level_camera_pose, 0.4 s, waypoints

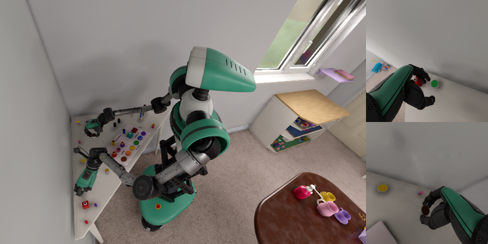R -373 929 681, 0 100 0, -100 0 0, 25, tips 15 26 125, 24 66 126, 7 67 126, -10 41 64, -22 39 57. L -314 958 365, -12 99 1, 24 2 97, 41, tips 14 -19 125, 24 -74 126, 6 -75 125, -10 -40 66, -21 -39 60. Base. Camera 1019, 16 70 70, 97 -23 0
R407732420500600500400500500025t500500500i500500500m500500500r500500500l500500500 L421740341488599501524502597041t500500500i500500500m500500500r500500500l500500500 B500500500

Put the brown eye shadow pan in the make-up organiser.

R429732408500600500401500485011t500504500i500497500m500498499l501500500 L418746335486599501510500600041i500501500r500500499
